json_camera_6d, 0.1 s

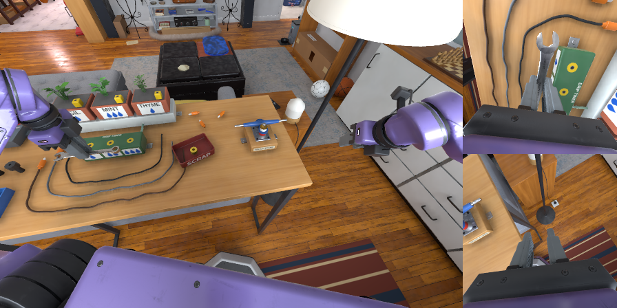R 336 -33 485, 5 9 99, 99 14 -6, 28. L -436 -7 505, -2 57 82, -15 -82 56, 14. Base. Head 10 54. Camera 514, 2 -57 -82
{"right": {"position": [0.336, -0.033, 0.485], "rotation": [0.145, -0.986, 0.082, 0.988, 0.140, -0.064], "gripper": 0.028}, "left": {"position": [-0.436, -0.007, 0.505], "rotation": [-0.988, 0.116, -0.100, -0.152, -0.816, 0.558], "gripper": 0.014}, "base": [0.000, 0.000, 0.000], "head": [0.167, 0.942]}

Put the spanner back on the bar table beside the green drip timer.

{"right": {"position": [0.336, -0.033, 0.486], "rotation": [0.146, -0.986, 0.082, 0.988, 0.141, -0.064], "gripper": 0.028}, "left": {"position": [-0.445, 0.029, 0.552], "rotation": [-0.981, 0.146, -0.127, -0.192, -0.804, 0.563], "gripper": 0.000}, "base": [0.000, 0.000, 0.000], "head": [0.167, 0.941]}
